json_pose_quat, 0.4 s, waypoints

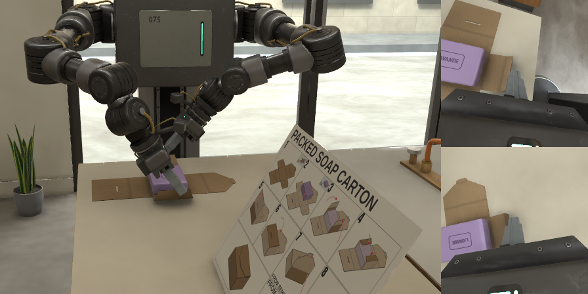R 633 -48 46, -1 54 -84, 100 3 1, 0. L 367 -58 45, 2 -67 -74, -100 -3 1, 0. Base. Camera 1811 -188 550, -93 18 -32, 19 98 2
{"right": {"position": [0.633, -0.048, 0.046], "rotation": [0.202, -0.666, -0.690, -0.199], "gripper": 0.000}, "left": {"position": [0.367, -0.058, 0.045], "rotation": [0.252, 0.672, -0.647, 0.257], "gripper": 0.000}, "base": [0.000, 0.000, 0.000]}

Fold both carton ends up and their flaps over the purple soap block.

{"right": {"position": [0.639, -0.054, 0.049], "rotation": [0.204, -0.666, -0.690, -0.198]}, "left": {"position": [0.361, -0.055, 0.063], "rotation": [0.241, 0.668, -0.651, 0.270], "gripper": 0.040}}
